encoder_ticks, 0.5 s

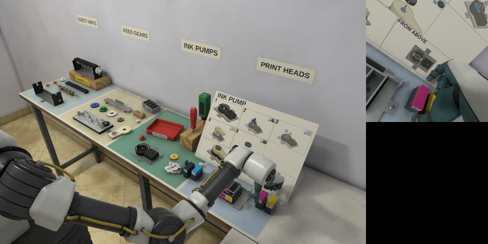R joints 39 38 69 36 -73 -8, 578 -527 67, 0 0 -100, 100 -9 0, 47, tips 15 4 124, 15 90 126, 6 43 74, -10 42 64, -21 39 58. Torso joints 343. Base. Camera -116 -680 803, 68 48 -55, 56 -83 -2
2492,2479,2837,2460,1219,1957,47,15,4,124,15,90,126,6,43,74,-10,42,64,-21,39,58,343,0,0,2048

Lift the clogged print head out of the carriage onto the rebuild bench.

2421,2427,3080,2388,1089,2102,47,15,4,124,15,90,126,6,44,73,-10,41,65,-21,39,60,343,0,0,2048
